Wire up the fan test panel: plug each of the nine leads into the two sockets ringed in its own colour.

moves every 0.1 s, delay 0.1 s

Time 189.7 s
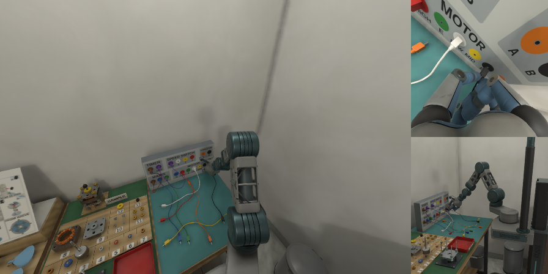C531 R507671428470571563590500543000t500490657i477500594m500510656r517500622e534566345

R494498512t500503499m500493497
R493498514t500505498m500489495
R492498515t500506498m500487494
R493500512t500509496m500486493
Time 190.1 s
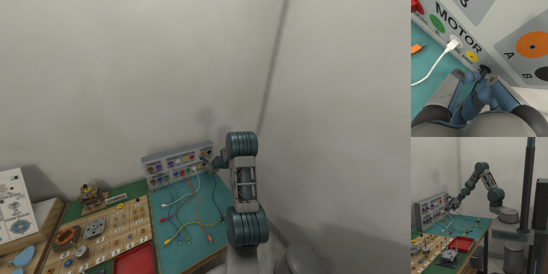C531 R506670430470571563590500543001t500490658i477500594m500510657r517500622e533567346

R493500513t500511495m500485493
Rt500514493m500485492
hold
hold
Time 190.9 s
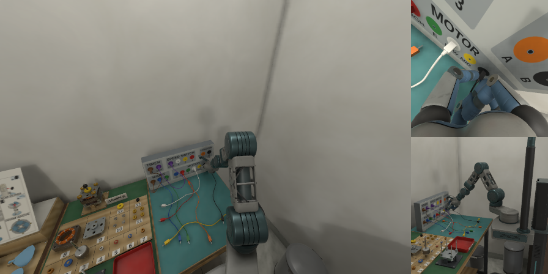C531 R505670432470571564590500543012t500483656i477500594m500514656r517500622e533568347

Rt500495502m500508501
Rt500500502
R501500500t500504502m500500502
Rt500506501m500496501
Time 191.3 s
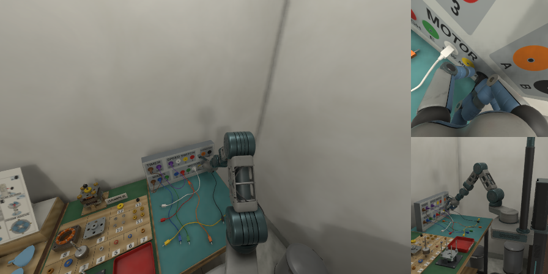C531 R504670433469571564590500543028t500474657i477500594m500522656r517500622e532568347

R500500500t500506501
Rt500502500m500493499
Rt500498500m500497500
Rt500495499m500499500
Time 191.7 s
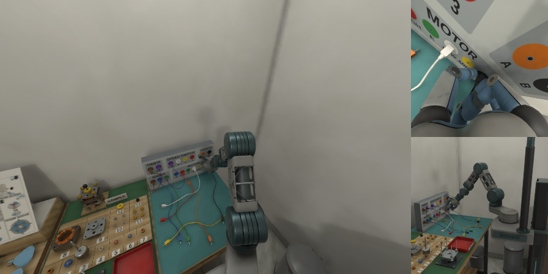C531 R504670433469571564590500543018t500480658i477500594m500517657r517500622e532568347

Rt500497500m500502500
R500498499t500499500
R501494498t500501500
R503489495500499500500
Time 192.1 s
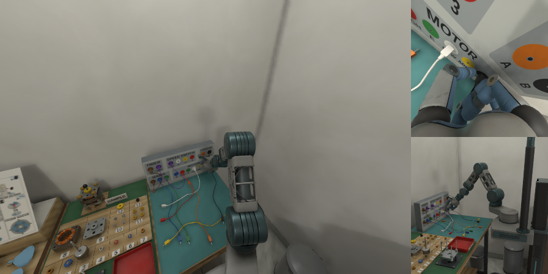C531 R504670433469571564590500543022t500476658i477500594m500517657r517500622e532568347

R504485492499497499500
R505484488497492498500
R506485485495487497500
R509489483494481496500
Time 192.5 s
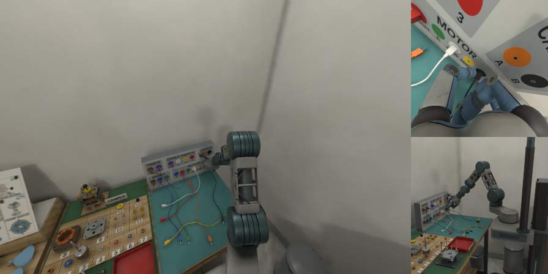C531 R505664429467572561588499548021t500477658i477500594m500518657r517500622e535565342

R509494482493476495500
R508498482492473494500
R507500481493471493500
R508500481494470493500
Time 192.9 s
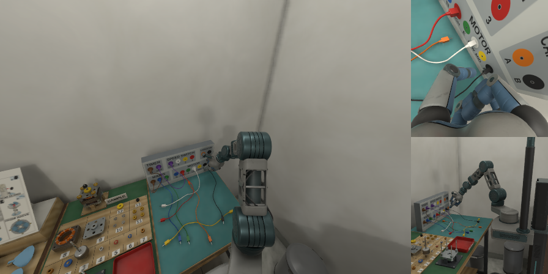C531 R508662422457580542569499572021t500477658i477500594m500518657r517500622e543564340

R508500480496470494500
R508500480497470496500
R508501480498470497500
R508501480499470498500
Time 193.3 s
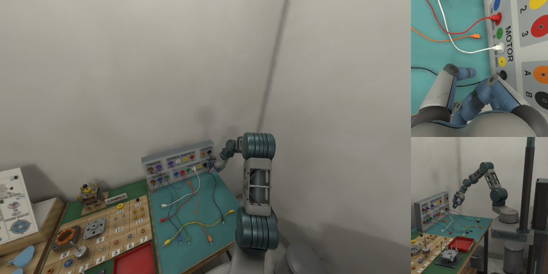C531 R511662413451586518533499594021t500477658i477500594m500518657r517500622e548567344

R508501479500470499500
R507501479500470500500
R506502479499470500500
R507503480499470500500
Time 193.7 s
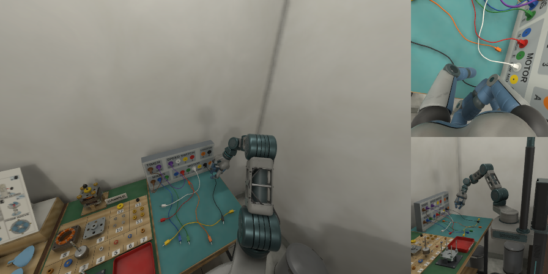C531 R514662403450587496490499600021t500477658i477500594m500518657r517500622e552571348

R507504479499470500500e504515513
R506505479499470500500
R505505479500470500500
R505505479499470500500
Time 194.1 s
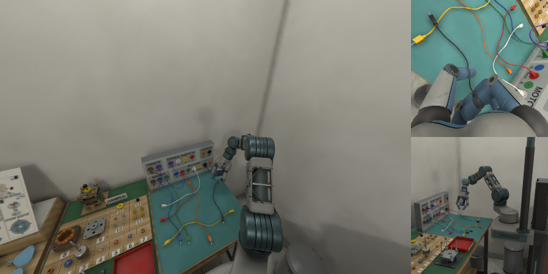C531 R517663394457587475449500586021t500477658i477500594m500518657r517500622e553577352

R505505478499470501500
R505505478498470501500
R505505478498470501500
R505505478497470501500
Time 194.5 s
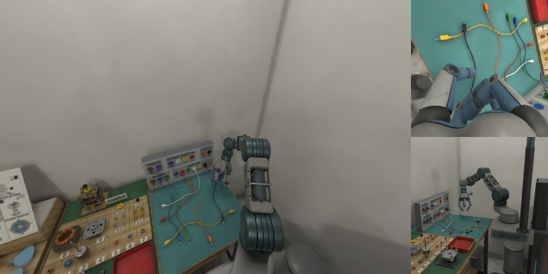C531 R520665385471586458418500557021t500477658i477500594m500518657r517500622e551580355

R505505478496470501500
R504504480496472500500
R503504482497475500500
R503503485498481500500
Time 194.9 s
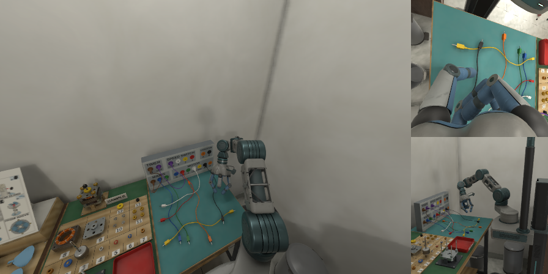C531 R523667375490583446402500517021t500477658i477500594m500518657r517500622e547583356

R503503490498487500500
R501501494499492500500
hold
R500500499
